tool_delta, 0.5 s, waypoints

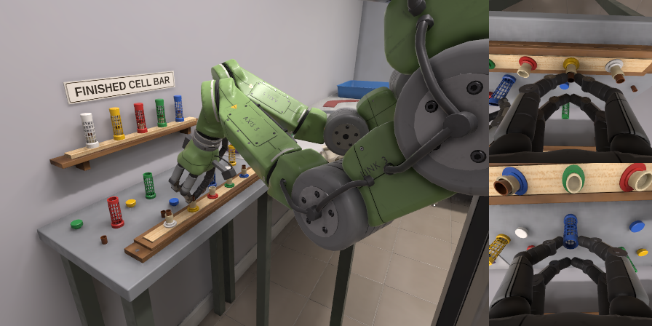R -112 314 782, -29 94 19, -55 0 -84, 18, tips 18 -16 146, 18 17 146, -18 8 142, -18 -6 142. L -139 324 614, -37 90 24, -54 0 -84, 6, tips 19 12 146, 18 -11 146, -18 -7 144, -18 5 144. Base. Camera 1191, 0 38 92, 100 1 0

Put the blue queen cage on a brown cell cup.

R501486465500500500483t500535478i500452466m500465473r500535472 L501501501500500499501t500501500i500499500m500499500r500501500 B500500500
